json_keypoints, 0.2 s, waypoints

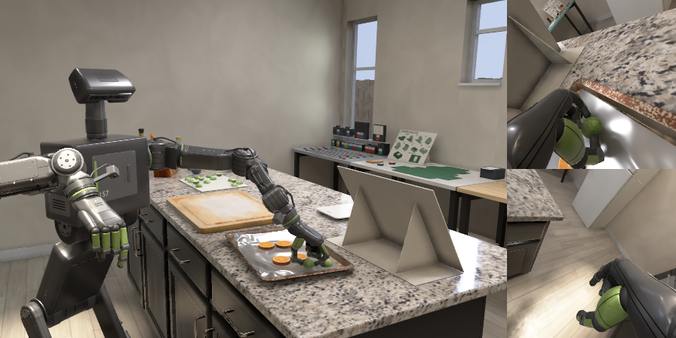R 428 -284 169, -1 0 -100, 100 0 -1, 30, tips 15 15 125, 15 78 125, 7 44 74, -9 41 66, -21 39 60. L 636 259 10, 0 0 -100, -91 -42 0, 18, tips 17 -23 107, 17 -68 108, 6 -44 66, -10 -42 59, -22 -41 53. Base. Camera 1193 -861 534, -55 81 -18, 83 56 0
{"right": {"points": [429.1, -283.7, 289.5, 403.3, -284.2, 169.6, 453.6, -284.1, 169.4], "thumb": [15.5, 15.5, 124.9], "index": [15.3, 77.6, 125.5], "middle": [6.6, 43.9, 74.3], "ring": [-9.5, 40.5, 66.0], "little": [-21.0, 38.6, 59.9]}, "left": {"points": [636.3, 258.6, 130.5, 618.7, 251.0, 10.5, 653.1, 267.0, 10.4], "thumb": [16.9, -23.4, 107.0], "index": [17.1, -68.3, 107.8], "middle": [6.4, -44.4, 66.5], "ring": [-10.4, -41.7, 58.6], "little": [-21.8, -40.8, 53.4]}, "base": [0.0, 0.0, 0.000]}

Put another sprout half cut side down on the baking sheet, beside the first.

{"right": {"points": [428.8, -283.9, 289.6, 403.2, -284.5, 169.7, 453.4, -284.4, 169.5], "index": [15.4, 77.6, 125.4], "middle": [6.5, 44.1, 73.7], "ring": [-9.5, 40.6, 66.0], "little": [-20.5, 38.7, 59.2]}, "left": {"points": [636.0, 258.0, 128.5, 618.4, 250.3, 8.5, 653.3, 266.5, 8.5], "thumb": [16.9, -22.4, 107.0], "index": [17.1, -69.3, 107.8], "middle": [6.4, -44.5, 66.5], "ring": [-10.5, -41.9, 58.3], "little": [-21.4, -40.7, 53.4]}}
